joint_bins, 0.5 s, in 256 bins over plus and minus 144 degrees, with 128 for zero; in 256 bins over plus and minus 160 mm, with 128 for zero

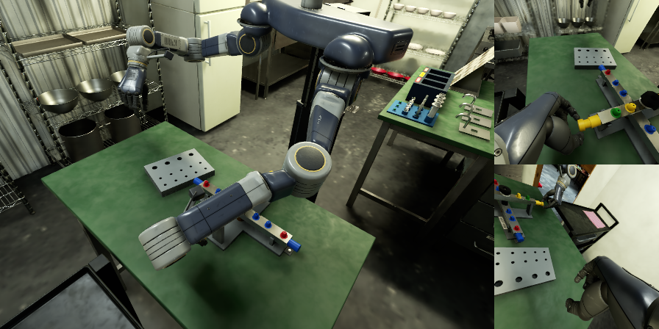R joints 58 73 -69 92 86 -76 -21, 516 -218 1057, 0 0 -100, 64 77 0, 21, tips 15 22 124, 15 72 125, 6 44 74, -10 40 66, -21 39 60. L joints 30 76 -81 26 108 -101 -58, 524 267 942, -60 1 -80, -33 91 26, 12, tips 10 -28 123, 15 -66 125, 7 -45 63, -11 -43 56, -22 -42 51. Torso joints 629. Base. Camera 660 656 1527, -43 -63 -64, -85 52 6

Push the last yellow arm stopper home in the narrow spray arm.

128 128 128 128 128 128 128 54 128 128 128 128 128 128 128 128 128 128 128 128 128 128 128 128 128 128 128 128 128 128 54 131 131 129 128 124 128 128 129 136 128 130 134 128 129 133 128 128 128 128
